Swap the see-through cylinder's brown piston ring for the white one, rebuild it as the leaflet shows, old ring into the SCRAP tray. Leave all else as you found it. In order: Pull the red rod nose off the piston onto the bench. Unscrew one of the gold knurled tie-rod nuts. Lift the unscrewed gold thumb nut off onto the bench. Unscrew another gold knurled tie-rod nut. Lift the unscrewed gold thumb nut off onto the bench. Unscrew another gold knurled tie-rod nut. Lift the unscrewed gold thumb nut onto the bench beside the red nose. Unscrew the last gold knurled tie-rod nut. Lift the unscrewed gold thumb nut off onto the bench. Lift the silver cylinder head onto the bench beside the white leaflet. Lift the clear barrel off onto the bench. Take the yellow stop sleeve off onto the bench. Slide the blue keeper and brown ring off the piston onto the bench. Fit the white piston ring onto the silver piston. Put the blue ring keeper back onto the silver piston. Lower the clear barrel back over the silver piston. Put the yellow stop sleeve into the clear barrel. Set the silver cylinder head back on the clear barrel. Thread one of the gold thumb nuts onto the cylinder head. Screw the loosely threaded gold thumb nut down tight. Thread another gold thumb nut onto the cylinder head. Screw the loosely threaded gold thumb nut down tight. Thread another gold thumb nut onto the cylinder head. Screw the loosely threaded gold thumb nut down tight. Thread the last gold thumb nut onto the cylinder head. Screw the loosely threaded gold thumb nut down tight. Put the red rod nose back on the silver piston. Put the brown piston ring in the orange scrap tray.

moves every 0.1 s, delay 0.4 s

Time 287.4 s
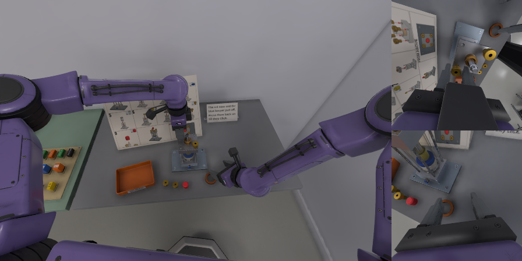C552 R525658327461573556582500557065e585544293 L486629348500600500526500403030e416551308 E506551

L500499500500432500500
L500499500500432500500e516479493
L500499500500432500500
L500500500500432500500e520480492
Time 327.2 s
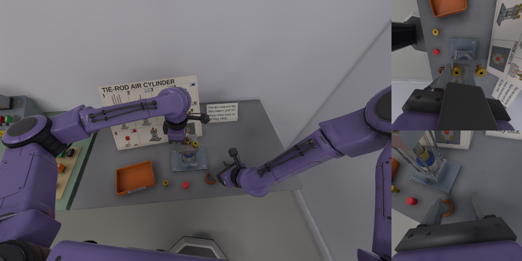C552 R525659327461573556582500557065e585544293 L487629335500600500502500600030e408578307 E506551

L500500499500432500500
L500500500500432500500e500481499
L500499500500433500500e503485500
L500499500500433500500
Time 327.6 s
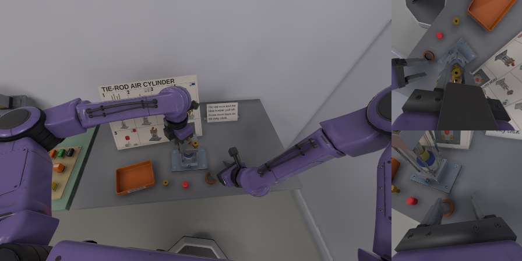C552 R525658327461573556582500557065e586544293 L488629335500600500427500568030e408572308 E506551

L500500500500433500500e503482499
L500500500500432500500
L500500499499432500500e503482498
L500499500499432500500
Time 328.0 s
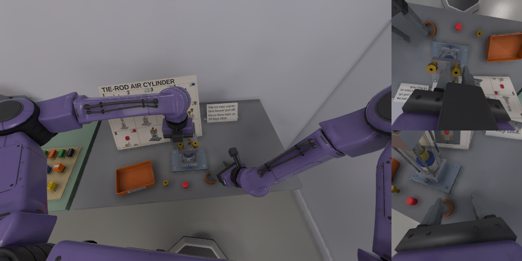C552 R525658327461573556582500557065e586544293 L487629335500600500401500486030e408566308 E506551

L500499500500433500500e505483498
L500499500500433501500
L500500499500433500500e506482497
L500500500500432500500
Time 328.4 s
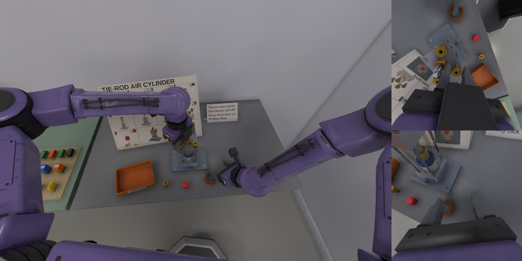C552 R525658327461573556582500557065e585544293 L487629335500600500448500414030e410558307 E506551

L500500500500432500500e508480496
L500499500499432500500
L500499500499433500500e511479495
L500500500500433500500e512478494
